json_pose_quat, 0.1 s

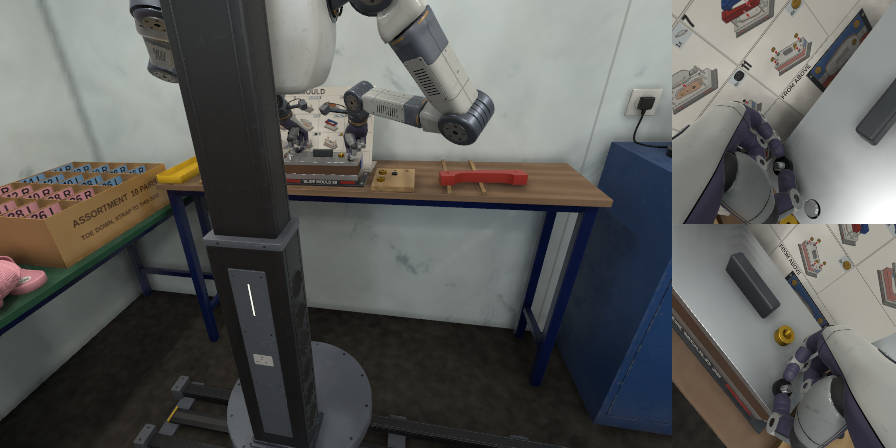R 410 -111 902, -13 -5 -99, 93 34 -14, 6, tips 17 32 106, 18 62 107, 7 45 63, -10 43 56, -21 42 51. L 496 101 903, -13 5 -99, -93 33 14, 6, tips 18 -32 106, 18 -62 107, 6 -45 63, -10 -43 56, -21 -41 51. Base. Camera -680 -310 1234, 87 21 -45, 21 -98 -5
{"right": {"position": [0.410, -0.111, 0.902], "rotation": [0.038, -0.571, -0.818, 0.057], "gripper": 0.006, "thumb": [0.017, 0.032, 0.106], "index": [0.018, 0.062, 0.107], "middle": [0.007, 0.045, 0.063], "ring": [-0.010, 0.043, 0.056], "little": [-0.021, 0.042, 0.051]}, "left": {"position": [0.496, 0.101, 0.903], "rotation": [0.041, 0.576, -0.814, -0.058], "gripper": 0.006, "thumb": [0.018, -0.032, 0.106], "index": [0.018, -0.062, 0.107], "middle": [0.006, -0.045, 0.063], "ring": [-0.010, -0.043, 0.056], "little": [-0.021, -0.041, 0.051]}, "base": [0.000, 0.000, 0.000]}

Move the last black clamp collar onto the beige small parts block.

{"right": {"position": [0.410, -0.114, 0.922], "gripper": 0.000, "thumb": [0.017, 0.036, 0.105], "index": [0.019, 0.058, 0.105], "middle": [0.007, 0.045, 0.064], "ring": [-0.010, 0.042, 0.056]}, "left": {"position": [0.497, 0.102, 0.922], "rotation": [0.041, 0.576, -0.814, -0.059], "gripper": 0.000, "thumb": [0.018, -0.036, 0.104], "index": [0.019, -0.059, 0.106], "ring": [-0.010, -0.043, 0.055]}}
